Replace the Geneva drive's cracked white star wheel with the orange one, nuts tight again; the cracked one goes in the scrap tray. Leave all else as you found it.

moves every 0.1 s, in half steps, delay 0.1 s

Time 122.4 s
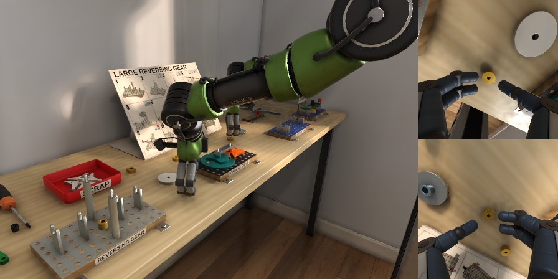C520 R521586501500600500511500401031t500475629i512524630m488524630e590488449 L489587403501600500515500599031t500525630i512477630m488476631e552492346

hold
hold
R506500499 L499500503
R509502499 L498502504
R509510499 L498510504501500502500
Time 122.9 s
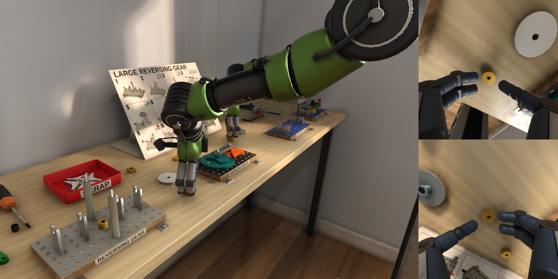C520 R521587501500600500511500401031t500475629i512524630m488524630e590488449 L489587403501600500515500599031t500525630i512477630m488476631e552492347

R506518499 L501520502
R503524498 L500524500
R502524499 L500522500
L500514500
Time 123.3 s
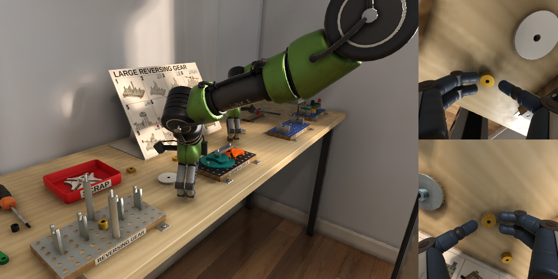C520 R522591501500600500511500401031t500475629i512524630m488524630e588488450 L489591404500600500515500599031t500525630i512477630m488476631e550492348

L502508499
hold
R503500498t500503500i500496500m500496500 Lt500496500i500504500m500504500
Rt500511500i500488500m500488500 Lt500489500i500511500m500512500
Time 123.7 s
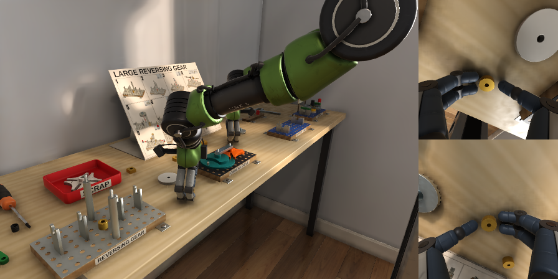C520 R522592501500600500511500401031t500475629i512524630m488524630e587487451 L488592404500600501515499599031t500524629i512477630m488476631e550492348

Lt500498499i500501499m500501499
Rt500501500i500499500m500499500 Lt500496499i500503499m500503499
Rt500501498i500501499m500499498 Lt500496497i500503498m500503498
Rt500504497i500499498m500497497 Lt500495498
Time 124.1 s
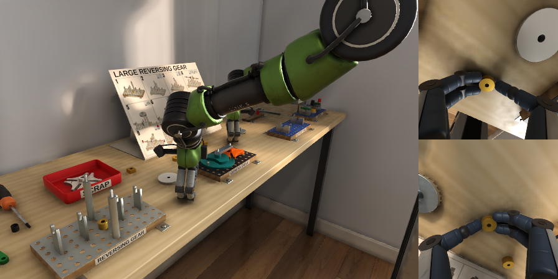C520 R522592501500600500511500401018t500481629i512516631m488517631e587487451 L489592404500600500515500599020t500518628i512482630m488482630e549492348

Rt500504498
Rt500504499i500497499m500496499 L502498499i500503499
R500494500501500502500 L502494499
R502480499 L502482499
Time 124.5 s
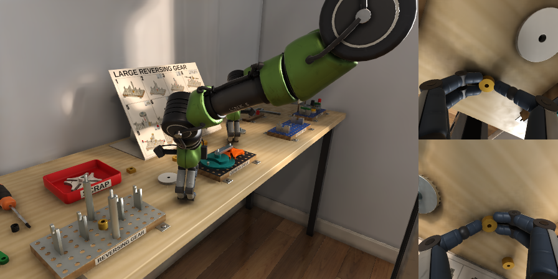C520 R522592501500600500511500401017t500483628i512516630m488517630e587487451 L489592404500600500515500599017t500517628i512483630m488483630e550492348

R502464499 L502464499
R502440499t500502499i500498499 L502440499
R502420499 L502420499
R502412499 L502412499
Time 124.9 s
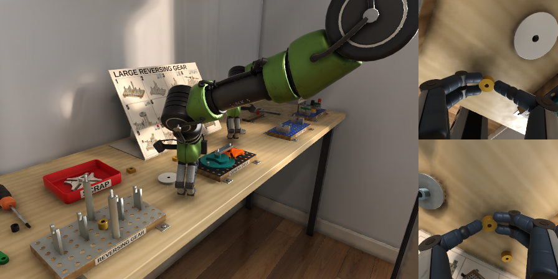C520 R522586501499600500511500401017t500483628i512516630m488517631e593489448 L489586404500600500515500599017t500517628i512483630m488483630e553492346

R503414498 L502416499
R502438499t500503499m500496498 L502438499
R502462499i500497499m500495498 L500462500
Rt500504499 L500482500
